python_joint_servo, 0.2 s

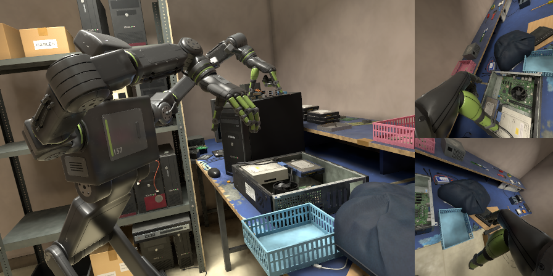R joints 113 16 -85 96 -103 92 -100, 485 14 349, 0 0 -100, 100 0 0, 96, tips 15 -12 123, 21 106 124, 4 106 125, -13 107 122, -28 104 102. L joints -3 115 27 104 105 -71 26, 433 387 402, 0 0 -100, -100 0 0, 72, tips 15 12 123, 15 -106 124, 6 -43 74, -10 -40 66, -21 -39 60. Torso joints 366. Camera 819 -624 469, -54 82 -19, 84 52 -13
right.servo_j([1.972, 0.279, -1.491, 1.681, -1.803, 1.607, -1.754])
right.gripper.move(0.096)
right.move_thumb(0.015, -0.012, 0.123)
right.move_index(0.021, 0.106, 0.124)
right.move_middle(0.004, 0.106, 0.125)
right.move_ring(-0.013, 0.107, 0.122)
right.move_little(-0.028, 0.104, 0.102)
left.servo_j([-0.047, 2.008, 0.464, 1.822, 1.841, -1.234, 0.450])
left.gripper.move(0.072)
left.move_thumb(0.015, 0.012, 0.123)
left.move_index(0.015, -0.106, 0.124)
left.move_middle(0.006, -0.043, 0.074)
left.move_ring(-0.010, -0.040, 0.066)
left.move_little(-0.021, -0.039, 0.060)
torso.move(0.366)

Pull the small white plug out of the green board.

right.servo_j([1.964, 0.279, -1.495, 1.686, -1.810, 1.603, -1.748])
left.servo_j([-0.040, 1.998, 0.454, 1.835, 1.830, -1.230, 0.455])
left.gripper.move(0.071)
left.move_index(0.016, -0.106, 0.124)
torso.move(0.390)
